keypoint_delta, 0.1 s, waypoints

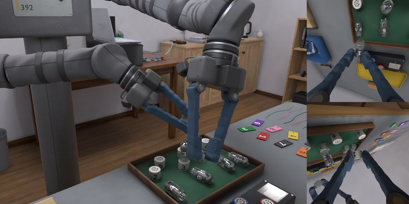R 93 260 588, 81 56 -17, 38 -29 88, 24. L 91 238 407, -17 91 -38, 88 31 35, 20. Camera 346, 0 34 94, 100 -1 0

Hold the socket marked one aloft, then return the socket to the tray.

R468475469516494573495499528 L518469506424468469461471490
